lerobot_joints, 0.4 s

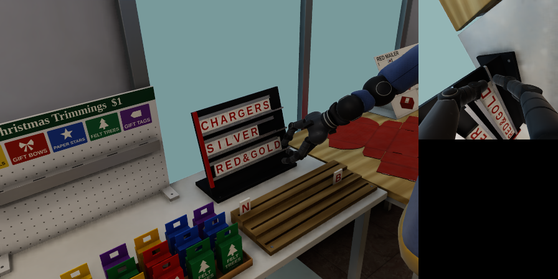R joints 60 74 -104 121 5 -39 -57, 697 -382 79, 75 14 -65, -60 54 -59, 30, tips 0 -12 177, 15 19 178, -15 62 178. Torso joints 846. Camera 77 490 627, 69 -58 -43, -67 -74 -9
{"j1.pos": 59.7, "j2.pos": 73.6, "j3.pos": -104.5, "j4.pos": 120.7, "j5.pos": 5.3, "j6.pos": -39.1, "j7.pos": -57.2, "grip.pos": 20, "thumb_x.pos": 0.0, "thumb_y.pos": -12.0, "thumb_z.pos": 176.7, "index_x.pos": 15.2, "index_y.pos": 18.5, "index_z.pos": 178.2, "middle_x.pos": -15.2, "middle_y.pos": 62.4, "middle_z.pos": 178.3, "t1.pos": 846.3}

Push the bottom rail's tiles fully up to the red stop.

{"j1.pos": 59.5, "j2.pos": 72.2, "j3.pos": -104.0, "j4.pos": 121.1, "j5.pos": 5.0, "j6.pos": -40.9, "j7.pos": -57.0, "grip.pos": 19, "thumb_x.pos": 0.0, "thumb_y.pos": -12.3, "thumb_z.pos": 177.0, "index_x.pos": 15.2, "index_y.pos": 18.8, "index_z.pos": 178.3, "middle_x.pos": -15.2, "middle_y.pos": 62.1, "middle_z.pos": 178.4, "t1.pos": 846.3}
